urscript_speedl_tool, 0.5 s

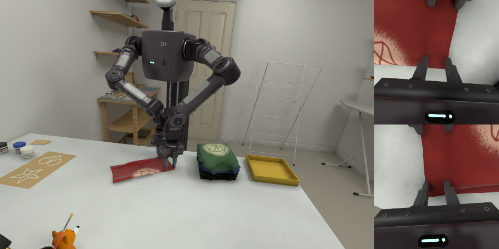R -98 533 932, 8 99 -13, -87 0 -50, 30. L -48 533 838, -4 100 7, 87 0 50, 34. Base. Camera 548, 2 34 94, 100 -7 0

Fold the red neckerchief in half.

speedl(in_tool([0.000, 0.011, 0.000, 0.00, 0.02, -0.01]), a=5) # right
rq_move(215) # right
speedl(in_tool([-0.001, -0.010, 0.000, -0.01, 0.00, -0.01]), a=5) # left
rq_move(215) # left
set_base([0.000, 0.000, 0.000])
